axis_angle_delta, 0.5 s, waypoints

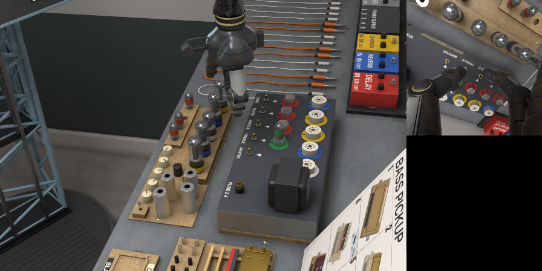R 709 269 142, 1 0 -100, -84 55 -1, 28, tips 0 -27 175, 30 117 164, 0 25 178, -30 121 160. Camera 1507 -495 867, -62 52 -59, 68 73 -7

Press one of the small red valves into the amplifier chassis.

position: -11.3 -5.0 -2.3; rotation: 0.01 0.03 1.00 12.6; gripper: 2.9; thumb: 0.0 -0.1 0.0; index: 0.0 0.7 -0.6; middle: 0.0 0.0 0.0; ring: 0.0 0.3 -0.4
